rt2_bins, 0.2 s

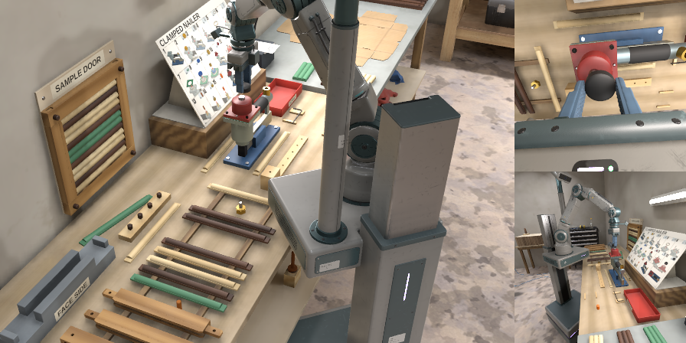R 496 183 260, 0 0 -100, 74 -67 1, 40. Base. Camera -1114 654 1179, 77 -24 -59, -31 -95 -1

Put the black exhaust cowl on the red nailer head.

0 125 132 122 128 128 128 175 128 128 128
